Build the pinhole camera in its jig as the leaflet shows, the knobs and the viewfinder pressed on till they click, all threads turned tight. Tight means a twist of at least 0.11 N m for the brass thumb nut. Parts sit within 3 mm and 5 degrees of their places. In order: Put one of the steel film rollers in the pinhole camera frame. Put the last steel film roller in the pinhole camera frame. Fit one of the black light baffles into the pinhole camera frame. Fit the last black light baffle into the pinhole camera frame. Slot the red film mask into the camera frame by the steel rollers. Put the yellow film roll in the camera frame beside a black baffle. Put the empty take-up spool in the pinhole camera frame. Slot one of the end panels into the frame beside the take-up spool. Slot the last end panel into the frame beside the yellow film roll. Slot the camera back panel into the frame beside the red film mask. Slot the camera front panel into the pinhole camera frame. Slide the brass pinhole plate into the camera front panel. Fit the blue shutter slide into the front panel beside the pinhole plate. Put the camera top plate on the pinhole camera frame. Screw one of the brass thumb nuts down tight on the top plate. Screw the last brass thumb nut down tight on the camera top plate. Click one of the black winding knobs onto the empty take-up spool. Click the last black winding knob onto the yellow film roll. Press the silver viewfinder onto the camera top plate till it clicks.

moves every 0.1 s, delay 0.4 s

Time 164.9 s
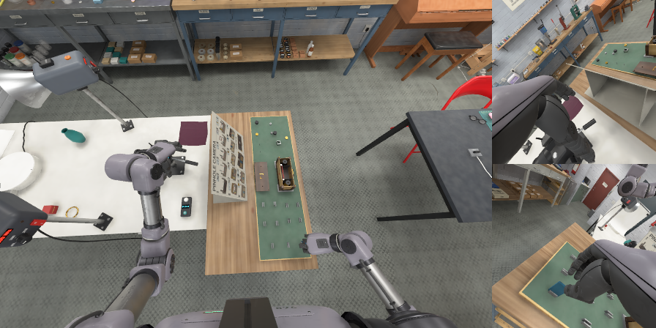C569 R571707231494600500401494486018t515530625i522564626m505563626r489540566l473538559e610620169 L430654313500600500470500405096t515512623i526395624m505394625r484394622l460398603e430647223 E497569

R501511499
R501515499
R500514500
R500510500
hold
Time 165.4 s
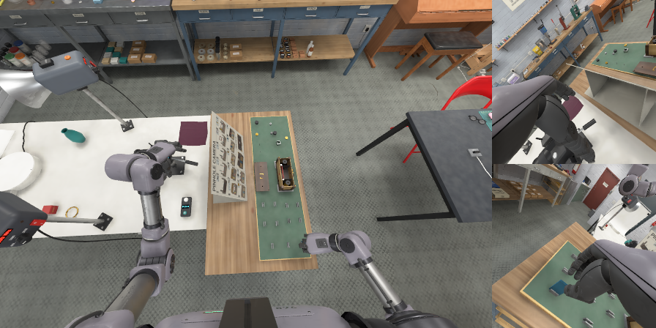C569 R572709231494600499401494486018t515530625i522564626m505563626r489540566l473538559e608622169 L430654313500600500470500405096t515512623i526395624m505394625r484394622l460398603e430647223 E497569

hold
hold
hold
Rt500505500i500496500m500496500
Rt500507500i499494500m500494500
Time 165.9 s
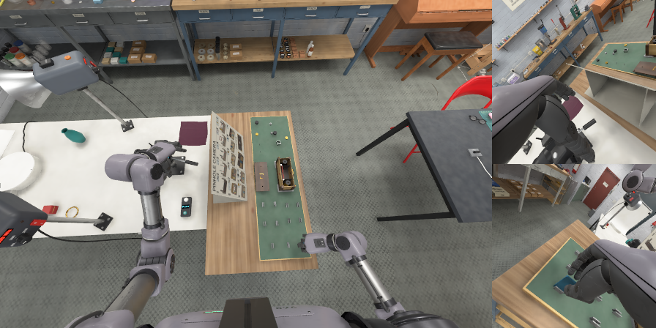C569 R572713230494600499401494486018t515530625i522564626m505563626r489540566l473538559e605625169 L430654313500600500470500405096t515512623i526395624m505394625r484394622l460398603e430647223 E497569

Ri499494500
Rt500507499i499493499m500494499
Rt500506500i499493500m500494500
Rt500506500m500495500
R500496500t500501500i500498500m500498500
R500487500t501506497i500497498m500499498
R500475500t501510495i500495497m500497497r500500497l500500498
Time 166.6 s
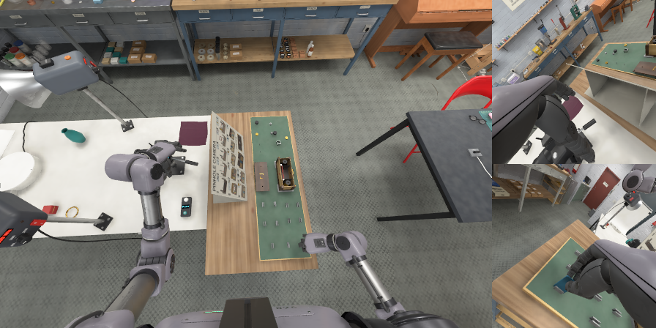C569 R572713230494600499401494486003t515538625i521556625m505556625r489540566l473538559e605625169 L430654313500600500470500405096t515512623i526395624m505394625r484394622l460398603e430647223 E497569

R501464500t502513495i499494497m500495497
R501457504r500500497l500500497
R500453511t501511497r500500497
R497461523l500500498
R496478539i499493498r500500497l500500498
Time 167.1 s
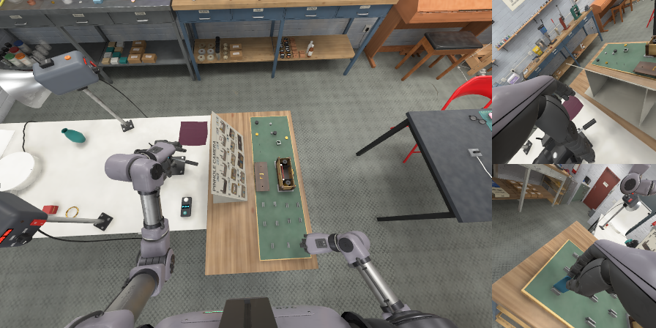C569 R572706230494600499401494486000t515540624i521554625m505554625r489540564l473538558e614617169 L430654313500600500470500405096t515512623i526395624m505394625r484394622l460398603e430647223 E497569

R495492551
R495499554r500501497l500501498
R496500554
R496500555500499499500
R496500553t502511496r500501498l500501498
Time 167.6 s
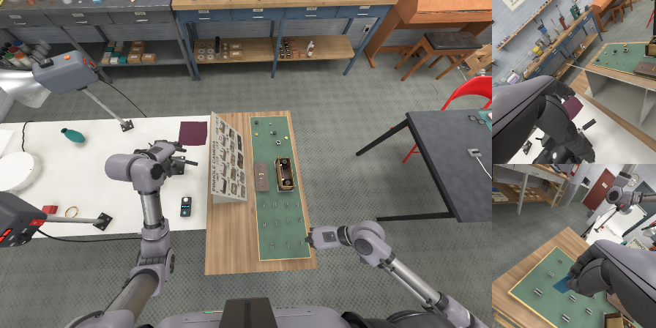C569 R571688243495600499401494486000t515541624i521554626m505554625r489540560l473538555e625612183 L430654313500600500470500405096t515512623i526395624m505394625r484394622l460398603e430648223 E497569

R496500553
R497500554500500499500
R496500555
R496500554
R496499553
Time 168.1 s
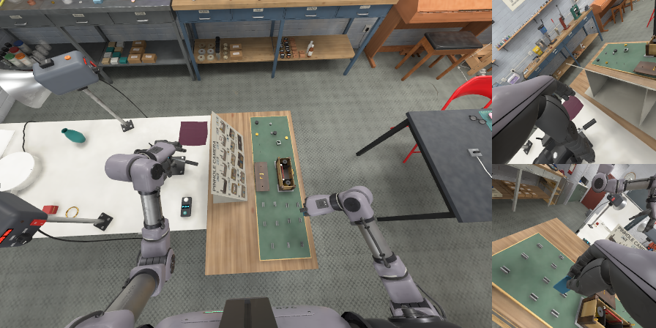C569 R569688272494600499401494486000t515540624i521554626m505554625r488542557l472539552e604637203 L430654313500600500470500405096t515512623i526395624m505394625r484394622l460398603e431648223 E497569

R496499554
R496500554
R497504547501500498500
R498512538
R498517526
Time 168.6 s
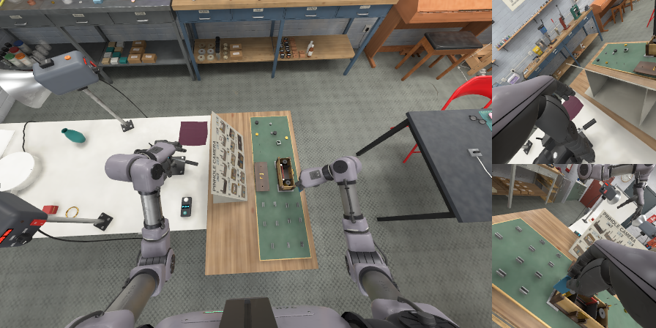C569 R567688301495600499401494485000t515540624i521554626m505554625r488542556l472539551e586643232 L430654313500600500470500405096t515512623i526395624m505394625r484394622l460398603e431648223 E497569

R500518512
R501514503
R501508500
hold
hold
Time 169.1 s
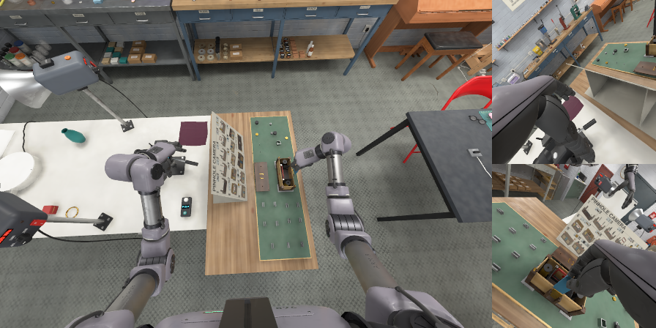C569 R566692321495600499401495485000t515540624i521554626m505554625r488542556l472539551e577638251 L430654314500600500470500405096t515512623i526395624m505394625r484394622l460398603e430648223 E497569

hold
hold
hold
R501501500499502501500
R501501501499504503500
R501502501499504503500
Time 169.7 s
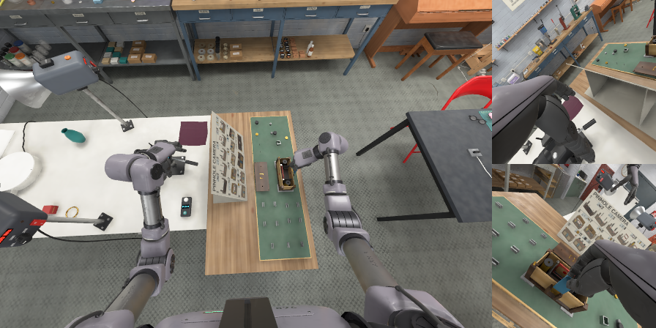C569 R566695322496600499401496485000t515540624i521554626m505554625r488542556l472539551e577638251 L430654313500600500470500405096t515512623i526395624m505394625r484394622l460398603e430647223 E497569

hold
R500502500
R500502500
R500503500
R500505500
R500505500
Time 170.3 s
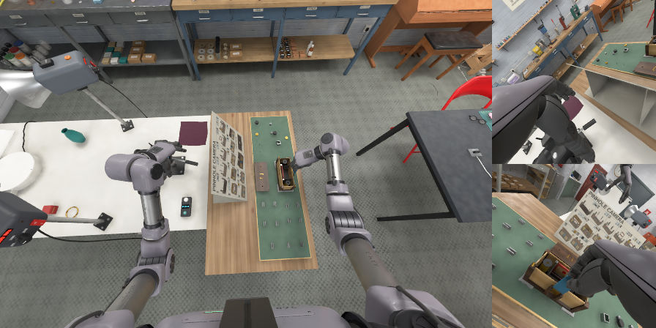C569 R566696322493600498401493490000t515540624i521554626m505554625r488542556l472539551e578637251 L430654313500600500470500405096t515512623i526395624m505394625r484394622l460398603e430647223 E497569

R500505500
R500505500
R500505500
R499505500t501510496i499493497m500496498r500501500l500501499
R499505500
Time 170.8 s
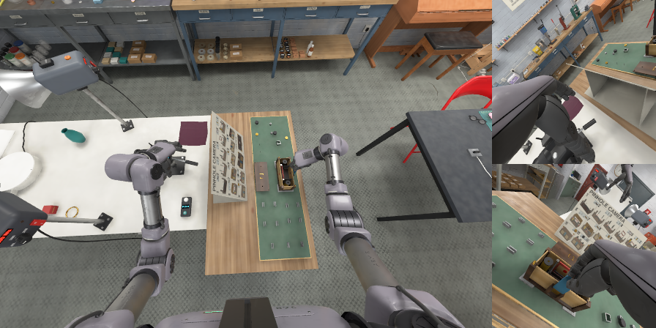C569 R566698322493600498401493490000t515540624i521554626m505554625r488542556l472539551e577637252 L430654313500600500470500405096t515512623i526395624m505394625r484394622l460398603e430647223 E497569

R500505500
R501506499
R500505500
R500505500
R500505500
